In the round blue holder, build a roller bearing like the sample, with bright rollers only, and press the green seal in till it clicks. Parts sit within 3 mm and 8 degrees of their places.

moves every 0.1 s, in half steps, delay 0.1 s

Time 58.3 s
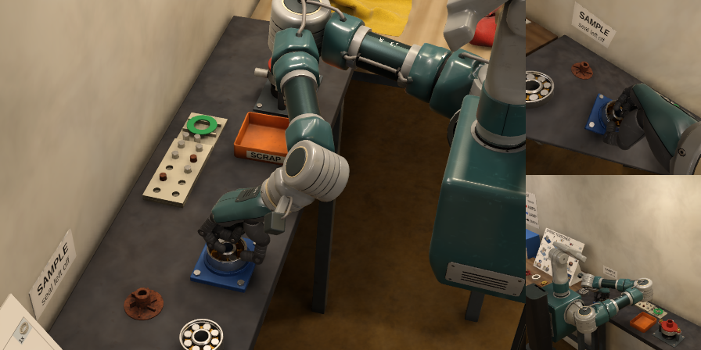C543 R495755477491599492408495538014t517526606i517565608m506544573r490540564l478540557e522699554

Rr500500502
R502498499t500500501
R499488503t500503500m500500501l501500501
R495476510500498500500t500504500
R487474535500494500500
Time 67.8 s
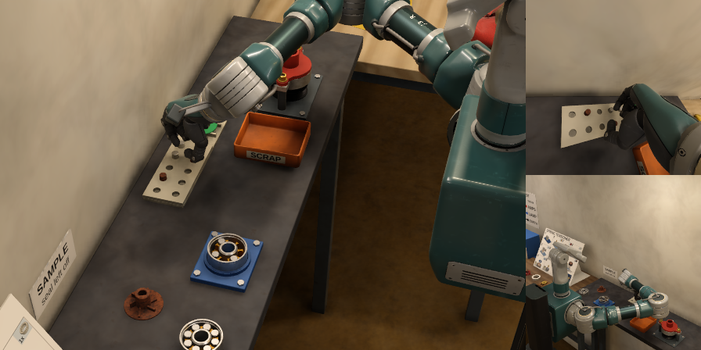C543 R472752536489599497437495578010t517529607i518565608m506544574r490540566l478539559e546699582

R496504517
R500500504503502501500
hold
hold
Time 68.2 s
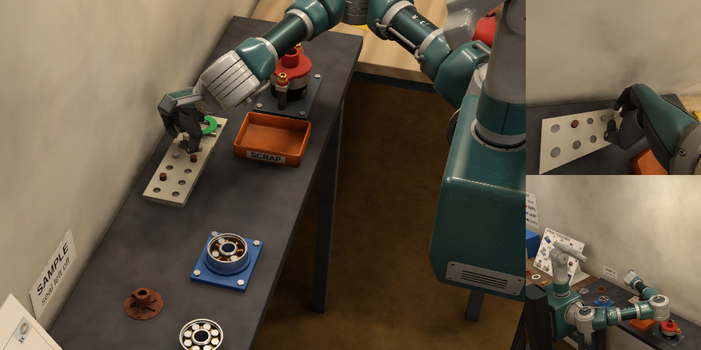C543 R470753543489599498442495581010t517529607i518565608m506544574r490540566l478539559e548700583

hold
hold
R496508493
R492516491
R492520491
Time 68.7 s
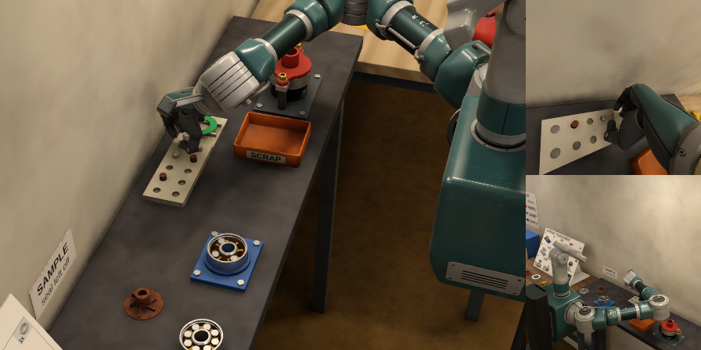C543 R469754543488599499442494581010t517529607i518565608m506544574r490540566l478539559e547700583

R494520494
R498522497
R501522497
R501514497
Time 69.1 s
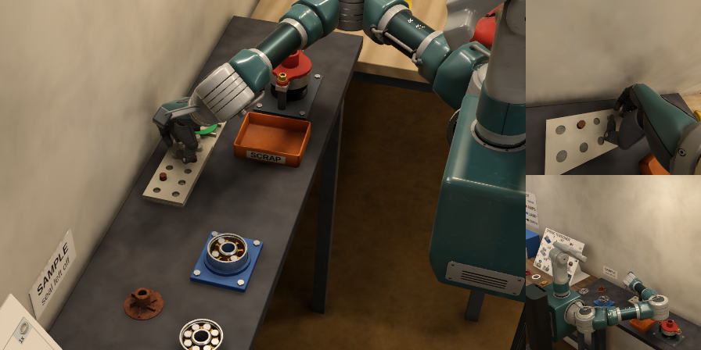C543 R468758542489599498442495581010t517529607i518565608m506544574r490540566l478539559e545702582

hold
hold
Rt500503499i500497500
Rt501505499i501495500
hold
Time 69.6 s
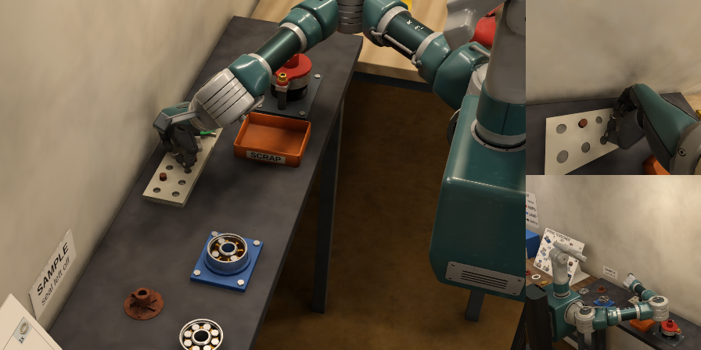C543 R468761542489599499442495581009t517530606i518564608m506544574r490540566l478539559e545703582

Rt500503500i500495500
Ri500495500
Rt500501500i501495500
Rt500498500i500499500
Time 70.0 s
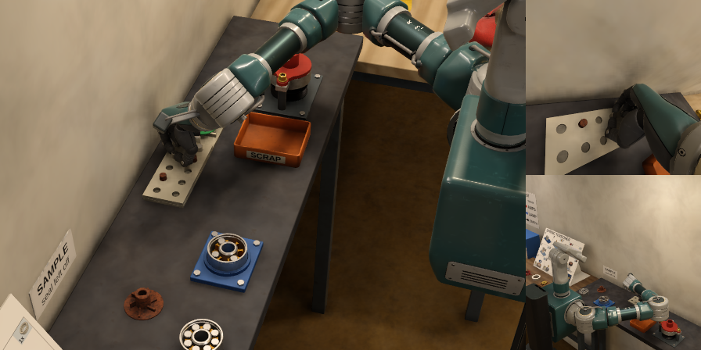C543 R468760542489599499442495581002t517534606i518558608m506544574r490540566l478539559e545703582

Rt500501498i500498498m500500498r500500498l501501499
Rt500502498i500498498m500500497r500500497l501501497
Rt501505498i501496498
Rm500500497r500500497
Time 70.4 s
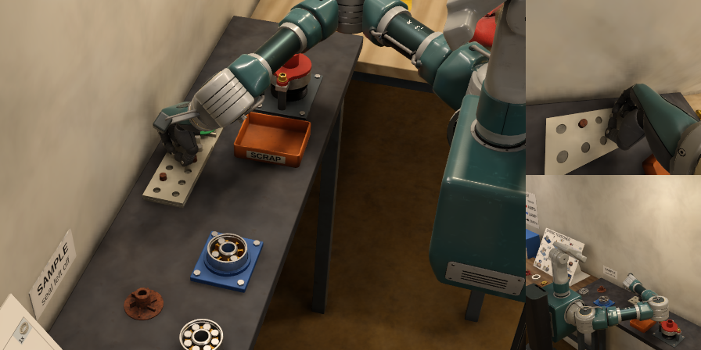C543 R468760542489599499442495581002t517534605i519557607m506544572r490540564l479539557e545703582

Rm500500497r500500497l500500498
Rt500503499m500500497l500500498
Rm500500497r500500497l500500498
R501490497m500500497l500501498
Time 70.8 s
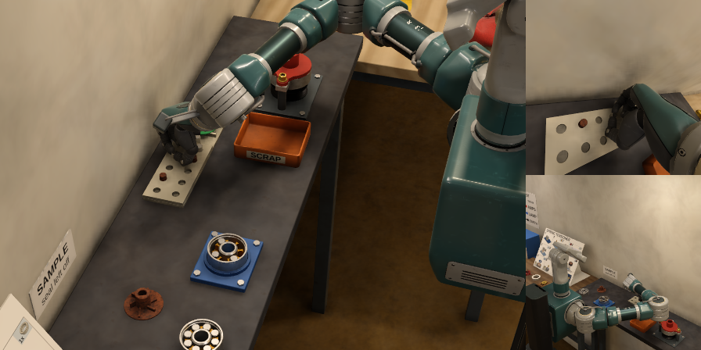C543 R468761542489599499442495581001t518534606i519557608m506544569r490540561l479540555e545703582

R502480496
R505466492500498500500m500500497r500501498l500501498
R508458486500494500500
R519456462500488500500
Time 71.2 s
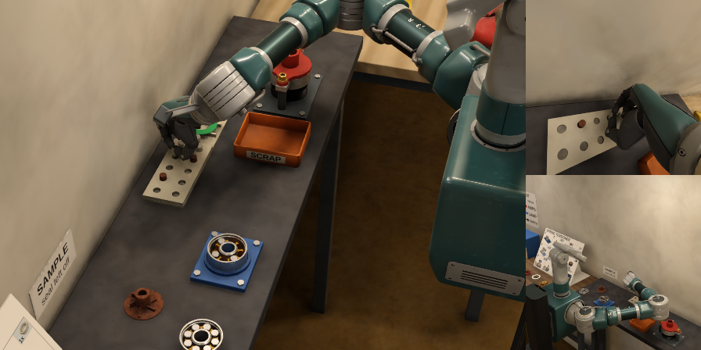C543 R468756541489599498441495581001t518534606i519557608m506544565r490541558l478541553e546702582

R533460436500484500500m500501499r499501499
R545470414500478500500
R549478405500474500500
R549486402500472500500
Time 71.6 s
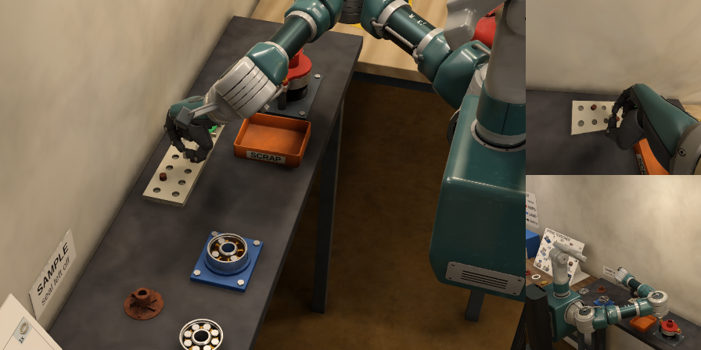C543 R474749530489599497433495574002t518534606i519557608m506545564r490542557l478541552e544698580

R549490402500472500500
R551494401500470500500
R550498400500470500500
R550502400499472498500
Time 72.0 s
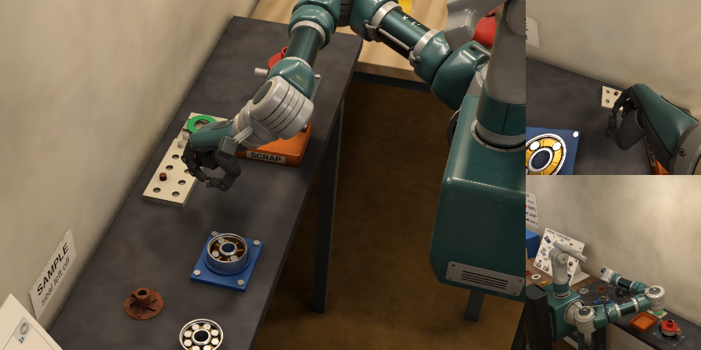C543 R486747507489599494417494556002t518534606i519557608m506545564r490542557l478541552e538695575

R549504402499474498500
R543510415500478500500
R536514430500484500500
R521518456500490500500
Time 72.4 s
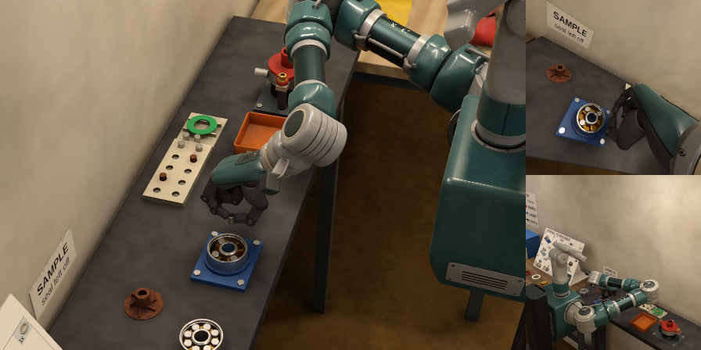C543 R495748488490599493409494541002t518534606i519557608m506545564r490542557l478541552e529695565

R510520479
R506520494499498498500
R503518498
R501518497
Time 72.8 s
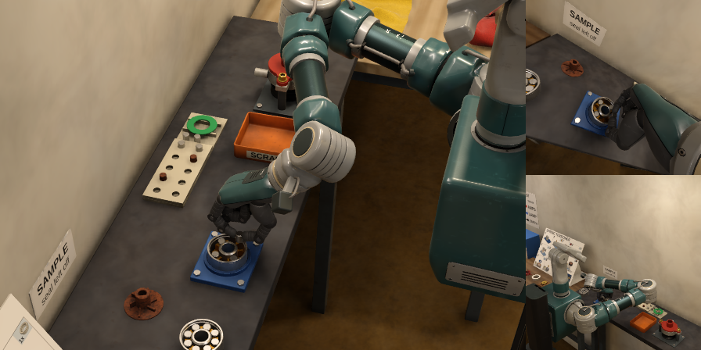C543 R497752484491599492408495538002t518534606i519557608m506545564r490542557l478541552e526697560

R501516497t500502500i500497499
R501510497t500501500i500499500
Rt500499500i500501500
Rt500499500
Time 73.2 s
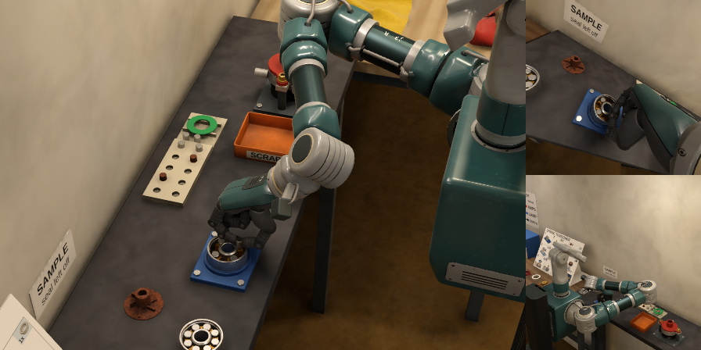C543 R497755484492599492408495538002t518534606i518557608m506545564r490542557l478541552e526699560

Rt500498500i500502499
Rt500497501i500503500
Rt500494500i499506499m500500502r500500501l500500501
Rt500494500i499505500m500499505r500498503
